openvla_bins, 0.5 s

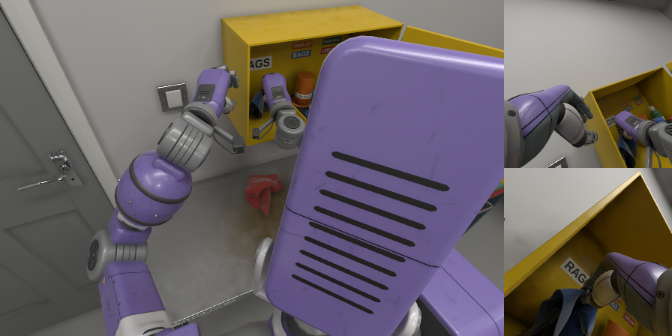R 43 -248 821, -10 -33 94, -15 -93 -34, 0, tips 13 36 125, 22 50 126, 4 49 127, -11 42 119. L -44 -167 600, 24 -15 96, -3 99 16, 25, tips 15 -26 125, 21 -66 125, 4 -67 125, -13 -66 122. Base. Camera 824, 2 -71 -70

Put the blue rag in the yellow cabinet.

136 161 131 124 128 127 0 128 128 128 128 128 128 128 128 128 128 128 128 128 128 128 128 128 128 66 128 128 128 128 128 128 128 128 128 128 128 128 128 128 128
